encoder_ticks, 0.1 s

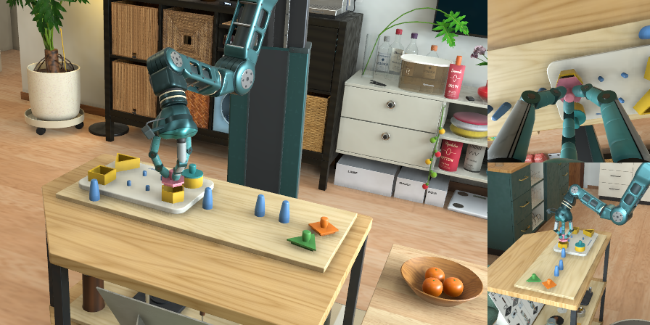R joints 28 17 96 34 -91 123, 480 -167 94, 0 0 -100, -81 -59 0, 11, tips 0 -13 152, 13 8 152, -12 7 151. Torso joints 702. Base. Camera 1721 159 647, -92 -12 -38, -16 98 7
2361,2239,3137,2432,1009,3450,11,0,-13,152,13,8,152,-12,7,151,702,0,0,2048

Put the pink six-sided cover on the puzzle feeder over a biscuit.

2362,2238,3128,2436,1014,3440,0,0,3,143,-7,-1,140,5,0,141,702,0,0,2048
